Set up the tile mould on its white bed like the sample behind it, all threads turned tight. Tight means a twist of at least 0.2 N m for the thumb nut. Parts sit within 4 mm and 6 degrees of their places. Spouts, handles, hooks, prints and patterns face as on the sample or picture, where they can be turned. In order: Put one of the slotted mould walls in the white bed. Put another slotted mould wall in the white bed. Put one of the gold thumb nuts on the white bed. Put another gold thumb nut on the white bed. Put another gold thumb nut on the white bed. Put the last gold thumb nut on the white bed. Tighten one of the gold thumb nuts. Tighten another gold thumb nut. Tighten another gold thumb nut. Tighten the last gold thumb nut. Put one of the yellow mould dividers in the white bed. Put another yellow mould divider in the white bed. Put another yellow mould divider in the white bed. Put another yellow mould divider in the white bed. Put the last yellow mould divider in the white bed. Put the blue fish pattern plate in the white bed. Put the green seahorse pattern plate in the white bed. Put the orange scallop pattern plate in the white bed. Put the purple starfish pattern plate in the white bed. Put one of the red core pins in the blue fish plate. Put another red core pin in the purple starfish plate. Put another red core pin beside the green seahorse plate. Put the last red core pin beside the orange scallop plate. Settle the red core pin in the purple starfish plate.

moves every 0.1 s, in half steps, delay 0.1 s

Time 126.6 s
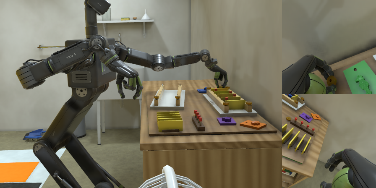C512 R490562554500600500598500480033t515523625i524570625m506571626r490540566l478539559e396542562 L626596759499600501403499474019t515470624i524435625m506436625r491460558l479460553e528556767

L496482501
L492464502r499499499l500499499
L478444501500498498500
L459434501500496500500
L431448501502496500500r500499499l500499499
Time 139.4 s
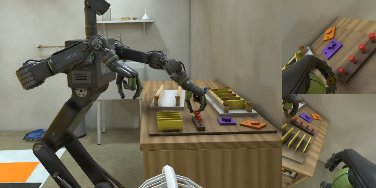C512 R490562554500600500598500480033t515523625i524570625m506571626r490540566l478539559e396542562 L563595615501600500403501526019t515471624i524438625m507436625r490460558l479460553e525545699

L499452504e505460497
L499430504e506446499
L498418502t501489497m499506498r500498499l500499499e502450498
L498430502e499462494
L498450502e499466494
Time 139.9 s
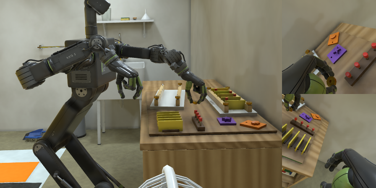C512 R490562554500600500598500480033t515523625i524570625m506571626r490540566l478539559e396541562 L563582615501600500403501526019t515471624i524438625m506436625r490459556l478459551e526536699

L498472502e497476495
hold
Lt501489497
hold
Lt501488497i499505499 B500500501
B499504510
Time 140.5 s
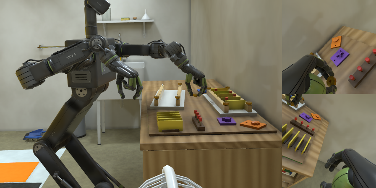C512 R490562554500600500598500480033t515523625i524570625m506571626r490540566l478539559e396541562 L563575615501600500403501526019t515471624i524438625m506436625r490457556l478458550e526531699

B498511527
Lm500507498 B497518544
Li499506498 B496522556
B495524560
B496523557
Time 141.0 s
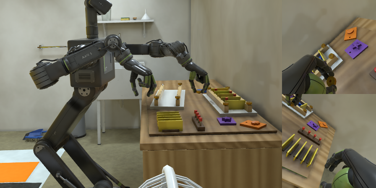C512 R506562568500600501600500492033t515523625i524570625m506571626r490540566l478539559e412541565 L571575638501600501401501514019t515471624i523437625m506436626r490457556l478458550e525531718

B497519547
B497512532
B498505514
hold
hold
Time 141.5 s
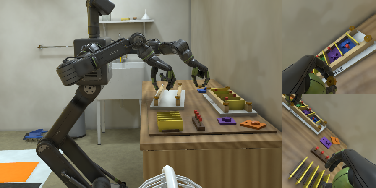C512 R524562590500600500600500507033t515523625i524570625m506571626r490541566l478539559e431541572 L578575669501600500400501499019t515471624i523438625m506437626r490457556l478458550e520531739

hold
hold
Lt500487496
hold
hold
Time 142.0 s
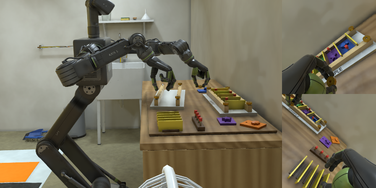C512 R524562589500600500600500507033t515523625i524570625m506571626r490541566l478539559e431541572 L578575668501600501400501499019t515471624i523438625m506437626r490457556l478458550e520531739

hold
hold
L492486518500502500500
L482474539500506500500
L470476566500510500500e513484585
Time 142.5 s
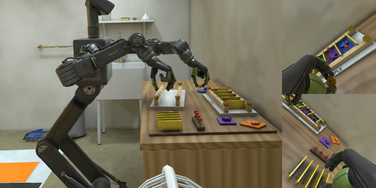C512 R523562589500600501600500507033t515523625i524570625m506571626r490541566l478539559e431541572 L577575668501600501400501500019t515471624i523438625m506436626r490457556l478458550e521531741

L460488587500514500500e512486606
L454494598500518500500
L453496601500520500500
L453498601500520502500
L451498601500520502500
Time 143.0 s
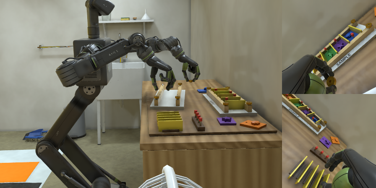C512 R523562589500600500600500507033t515523625i524570625m506571626r490541566l478539559e431542572 L568571691502600500401502514019t515471624i523438625m506436626r490457556l478458550e522530770

L451498603502522500500e463502617
L453498603502522500500e454502613
L453498603500522502500e443502609
L451500603500522502500
L453498601500522500500
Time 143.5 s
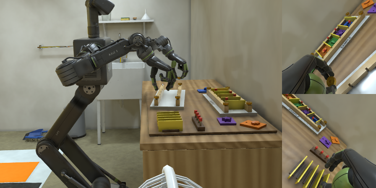C512 R523562589500600501600500507033t515523625i524570625m506571626r490541566l478539559e431541572 L555571718502600501406501533019t515471624i523438625m506436626r490457556l478458550e511531802

L453498601500522500500t500488497i500505499m500507497
L453498601500522500500
L453500601500520500500
L453504601502518500500
L456514596502518500500
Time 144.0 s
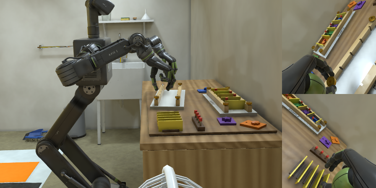C512 R523562589500600501600500507033t515523625i524570625m506571626r490540566l478539559e431542572 L543572746503600500414502552019t515471624i524438625m506437626r490457556l478458550e486533827

L466536575500516500500
L478552550500512502500
L489546525500508502500
L498530509500504500500
L500514502
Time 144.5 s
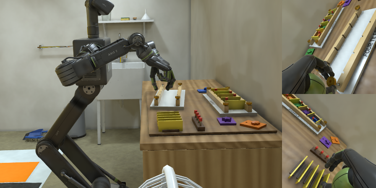C512 R523562589500600500600500507033t515523625i524570625m506571626r490541566l478539559e431541572 L535582763502600500422502562019t515471624i524438625m506437626r490457556l478458550e465535836

hold
L498498500
hold
hold
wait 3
L502500500
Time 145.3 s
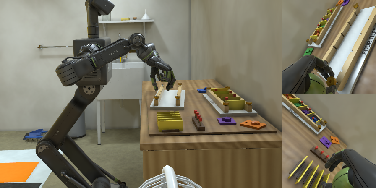C512 R523562589500600500600500507033t515523625i524570625m506571626r490541566l478539559e431541572 L535583763503600501422502563019t515471624i524438625m506437626r490457556l478458550e465535836

hold
hold
hold
L498504500500502498500
L498512498
L498512500502500498500
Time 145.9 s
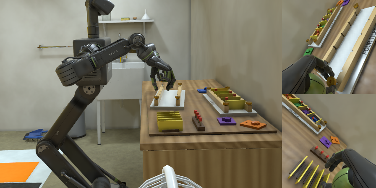C512 R523562589500600500600500507033t515523625i524570625m506571626r490541566l478539559e431541572 L535584763503600500422502563019t515471624i524438625m506437626r490457556l478458550e465535836

L500510500
L500508500
L498508500
L498504502
Lt502488497
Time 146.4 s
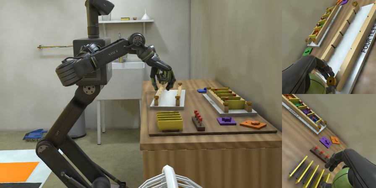C512 R523562589500600500600500507033t515523625i524570625m506571626r490541566l478539559e431541572 L535587763504600501422503563019t515471624i524438625m506437626r490457556l478458550e465536836

hold
hold
L500502500
L500506500500504498500
L498506502500528498500
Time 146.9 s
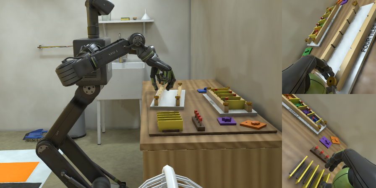C512 R523562589500600500600500507033t515523625i524570625m506571626r490541566l478539559e431541572 L535587763504600501422502563019t516471624i524438625m506437625r490457556l478458550e465536836

L498500502500554498500e506492499
L498500500500568500500
L498500502500574500500
L498500502498572500500
L498500500498566500500t500491498i499504499m500506498
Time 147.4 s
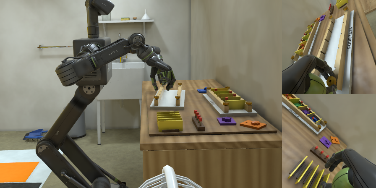C512 R523562589500600500600500507033t515523625i524570625m506571626r490541566l478539559e431541572 L535588763505600499460503592018t516470624i524438625m506437625r490457556l478458550e468536835

L498498500500544500500t500496499i500502499m500502499
Lt500501500i500499500m500499500
Lt500503500i500497500m500497500
Lt500504500i500495500m500495500
Lt500505500i500493500m500495500r500501502l500501501
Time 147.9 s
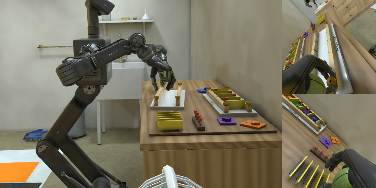C512 R523562589500600500600500507033t515523625i524570625m506571626r490541566l478539559e431541572 L535588763503600497491503600022t516473624i524437625m506435626r490457556l478458550e474537833

Lt499502500i500495500r500502506l500502505
Lr500501505l500502504
Li499500500r500501503l501501506
Lr500502503
Lr500502504l501500504
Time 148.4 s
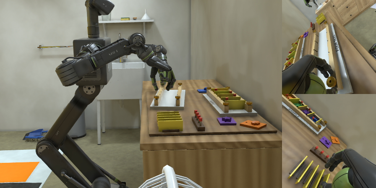C512 R523562589500600500600500507033t515523625i524570625m506571626r490541566l478539559e431541572 L535588763503600497491503600031t515476624i524430625m506430626r490459561l478460555e474537833

Lr500501503l500500502
hold
Lr500499501l500500501
Lr500499501
R498496502t500505500i500496500m500494500 L498498502t500501500i500498500m500499500r500499501
R500488516500498500500 L498488502
R504478534500496500500t500505500i500496500m500494500 L500476500i500499500
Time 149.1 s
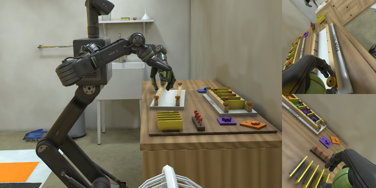C512 R523562589500600500600500507031t515524625i524570625m506570626r490541566l478539559e431541572 L535588763503600497491503600031t515476624i523431625m506430626r490460565l479461560e474537833

R508478564500494500500t500505500i500496500m500496499 L500474500500488500500t500501500
R512486592500492500500t500501500i500498500m500499499 L502482498500476502500
R514494608500490500500t500504499i500498500m500497499r500500499 L503490497502470502500
R514498610500488500500t500502500i500498500m500499500r500499500 L505494495502468502500
R514498610500486500500t500504499r500499500 L505496493500468502500
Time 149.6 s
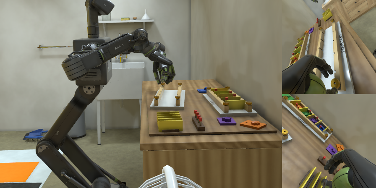C512 R527558611500600500599500514018t515531624i524564625m506562625r490540566l478539559e442532571 L536583763503600499474502596033t515477624i523429625m506429626r490460566l479461560e472536834

R514498610500486500500t500508498i499496499m500497499r500500498l501500498 L505496493500468502500
R514498610502486500500t500499500i500499500m500501500r500501500l501500501e575444514 L505498493500468502500
R514498610502486500500 L505498493500468502500
R514496610500486500500m500502501 L505500493500470502500
R512498610500486500500r500500501 L505502495500474502500
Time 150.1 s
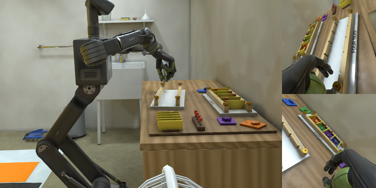C512 R531558638500600500597500526014t515533624i524562625m506562625r490541565l479539559e459520573 L537583761501600500448500586033t515477624i523429625m506429626r490460566l479461560e471535834

R512500610502486500500 L503502495500484502500
R514498610502486500500e589450558
R514498608502486498500e584452565
R512498608502486498500e579460570
R512498608502486500500e577468577
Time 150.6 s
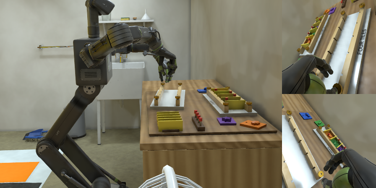C512 R535558668500600500592500539016t515531624i524562625m506563625r490540566l479539560e483506587 L539584760500600501438499578033t515477624i523429625m506429626r490460566l479461560e472535834

R514498608500486500500e574476584
R514500608500486500500e569482587
R513510604502486500500e561490587
R511538586502488498500
R508572562502488498500
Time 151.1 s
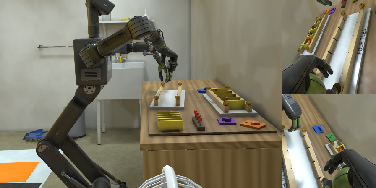C512 R539559698499600500586501551016t515531624i524562625m506563625r490540566l479539560e503500611 L538584760500600501438499578033t515477624i523429625m506429626r490460566l479461560e472535834

R504588536502490500500
R502590516502490500500e527550521
R499568504
R498542498500496500500
R498524498
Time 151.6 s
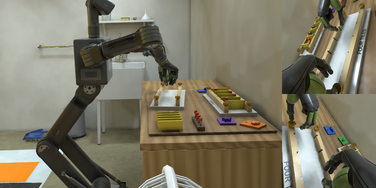C512 R541580709499600500581500558016t515531624i524562625m506563625r490540566l479539560e512510620 L538584760500600501438499578033t515477624i523429625m506429626r490460566l479461560e472535834

R498518498
R497510497
hold
hold
R498498498
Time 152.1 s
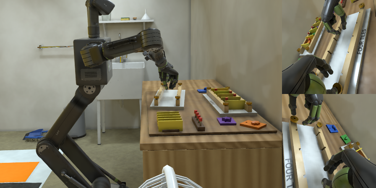C512 R541585708499600500581501559016t515531624i524562625m506563625r490540566l479539560e513514620 L538584760500600501438499578033t515477624i523429625m506429626r490460566l479461560e472535834

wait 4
R499498496 L497496497
R499498494
L497498497
hold
hold
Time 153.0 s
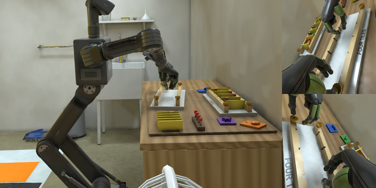C512 R541585708499600500581501559016t515531624i524562625m506563625r490540566l479539560e513514620 L538584760500600501438499578033t515477624i523429625m506429626r490460566l479461560e472535834

hold
R498514498502498498500
R498530498 L498498498500498500500
R498542498 L498502498
R500544498 L498508498
R500540498e507526505 L498512498
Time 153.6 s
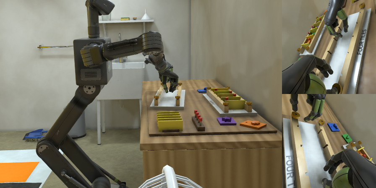C512 R541591708500600501580500560016t515531624i524562625m506563625r490540566l479539560e514518620 L538584760500600500437500578033t515477624i523429625m506429626r490460566l479461560e471535834

R498532498e505520505 L498512498
R498526498e504514507 L498508498
R498522498e503516503 L498508498502500500500e502498500
R498524498 L500508500
hold
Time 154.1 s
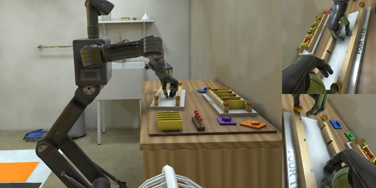C512 R541597708500600501580499560016t514532624i524562625m506563625r490540566l479539560e515522621 L538585760500600501437499578032t514477624i523429625m506429626r490460566l479461560e472535834

R499524496t501504499i500498499m500498499r500500499l500500499
Rt502508498i499496499m500496498r500500497l500500497 Lt502500501
Rt502509498i499495499m500495498
Rt502510498m500496499r500500497 Lt502501501
Ri500496499r500500497l501500497 Lt503501500
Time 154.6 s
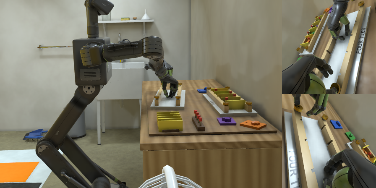C512 R541598709501600501580499560007t515536622i523559624m506558623r490540564l479539557e515522621 L538585760500600502437499578032t514477625i523429625m506429626r490460566l479461560e472535834

Ri500499500 L500500498
Rt500499501i500501501m500501501r500500497 L496494501
Rt500496502i500503502m500503501r500500497l500500498 L489494513
Rt500495502 L481498523t499500500
Rt500494502i501504501m500504501r499501499l500501499 L486510518
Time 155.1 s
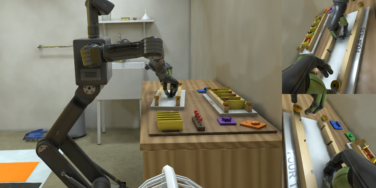C512 R541598709501600502580498560000t515541621i523556623m506557623r491540560l479540554e515523621 L537585762500600501437499578033t517477624i523429625m506429626r490460566l479461560e470535834

Rt500493502i501505501r499501501l500501501 L495518503
Ri501505502r499501502l500500502 L502514498t499500500
Rt500492503i501505502m500503502r500500503 L505506495
Rt500491503l500499502 L527500492
Rr500500502l500499502 L550498485
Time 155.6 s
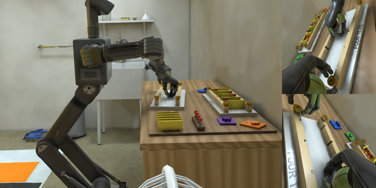C512 R541598709501600502580498560001t516541621i523556623m506559623r490541561l479540555e515523621 L536588763500600501437499578033t515477624i523429625m506429626r490460566l479461560e468535835

Rr500500502 L549498464
L531498448
Ri501506502l501500501 L501498449t502497500
Rr500500501 L472498465
L454498496
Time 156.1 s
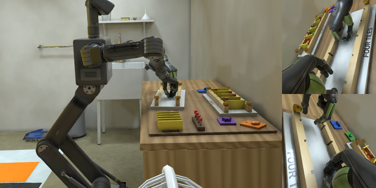C512 R541598709501600502580498560001t516541621i523556623m506559623r490541564l479539558e515523621 L543588754500600501437499578033t515477624i523429625m506429626r490460566l479461560e480537830

Rl500500501 L453500527
L471500545t500503500
L496500554t498510502
L527500537t494512502
L551500509t491508501
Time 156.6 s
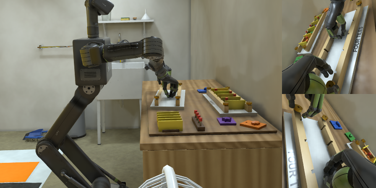C512 R541598709501600501580498560003t516541622i523557623m506560624r490541564l479539559e515523621 L538588762500600501437499578035t518479625i523429625m506429626r490460566l479461560e470536834

L549500471500500500500e551498480
L533498447t497498499e554500476
L503496448t501495499e530502487
L471498463t504493499
L454498496t504496500
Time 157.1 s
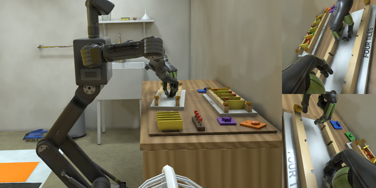C512 R541598709501600502580498560003t516540622i523557623m506559624r490541564l479539559e515523621 L544588754500600501437500578036t510480624i523429625m506429626r490460566l479461560e480536830

L451500527t504497500
L470500548t503502501
L496500554t501510502
L529500537t496512502
L551500509t492510501
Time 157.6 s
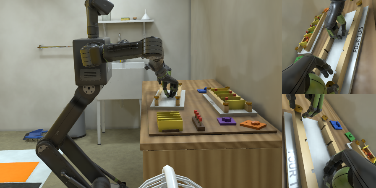C512 R541598709501600502580498560004t516540622i523558624m506560624r490541564l479539559e515523621 L536588762500600501437500578031t521475624i523429625m506429626r490460566l479461560e470535834

L551500472t492503500
L536500449t494496500
L504498446t498491500
L474498459t504489500
L454498494t507492500
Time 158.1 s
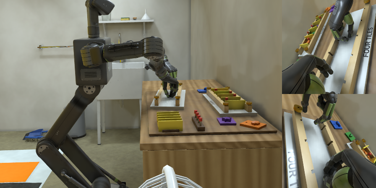C512 R541598709501600502580498560004t516540622i523558624m506559624r490541564l479539559e515523621 L542588753500600501437499578035t509479624i523429625m506429626r490460566l479461560e479537830

L451498527t506496500
L469500546t504502500
L495500552t501510501
L528500535t497511501e498494500
L551500507t494509501e530496489
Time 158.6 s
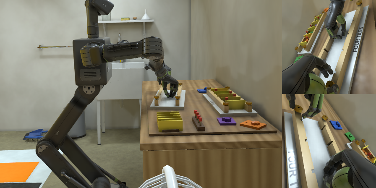C512 R541598709501600502580498560004t516540622i523558624m506560624r490541564l479539559e515523621 L536588762500600501437500577031t520475624i523429625m506429626r490460566l479461560e470536834

L551498472t494503500
L536498449t494496500
L506498445t498489500
L474498459t505486500
L453498492t509491500
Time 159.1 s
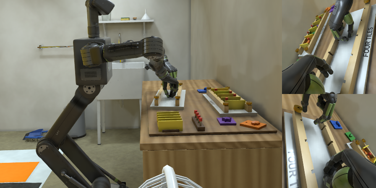C512 R541598709501600502580499560004t516539622i523557624m506559624r490541564l479539559e515523621 L544588754500600501437499578036t507480624i523429625m506429626r490460566l479461560e479536830

L450498526t507496500
L472500547t504502500
L497500552t501508502
L528500535t497509502
L550498505t495507501
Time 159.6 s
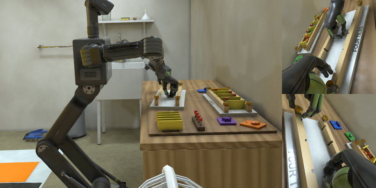C512 R541598709501600502580498560004t516540622i523558624m506560624r490541564l479539559e515523621 L536588762500600501437499578031t520475624i523429625m506429626r490460566l479461560e470535834

L551498470t495502500
L536498449
L504498446t500490499e535496484
L474496459t506489499
L453498492t508493499
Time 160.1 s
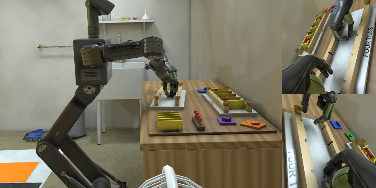C512 R541598709501600502580499560004t516539622i523557624m506559624r490541564l479539559e515523621 L544589754500600501437499578034t508479624i523429625m506429626r490460566l479461560e479536830

L450498526t505498500
L469500546t502503501
L493500553t499508502
L502500538t496508502
L500498518t497505501
